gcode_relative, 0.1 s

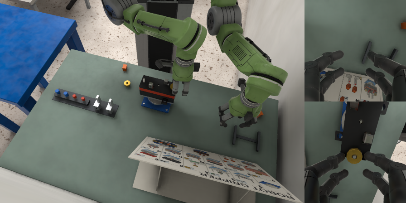R 332 73 931, 0 -1 -100, -100 4 0, 34, tips 18 -26 146, 18 24 147, -18 22 146, -18 -22 147. L 455 264 910, 0 0 -100, 0 100 0, 42, tips 18 29 146, 18 -29 147, -18 -29 146, -18 29 146. Base. Camera 770 -7 1603, -48 -2 -88, -4 100 -1

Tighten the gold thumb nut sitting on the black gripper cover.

T1 G91 G1 X-2.5 Y-0.3 Z-0.4 A0.2 B0.2 C6.6 S20.3
T1 M100 (index) 0.0 -1.9 0.0
T1 M100 (middle) 0.0 -2.2 -0.3
T1 M100 (ring) 0.0 1.4 -0.1
T2 G91 G1 X0.0 Y0.0 Z0.0 A0.0 B0.0 C0.0 S42.3
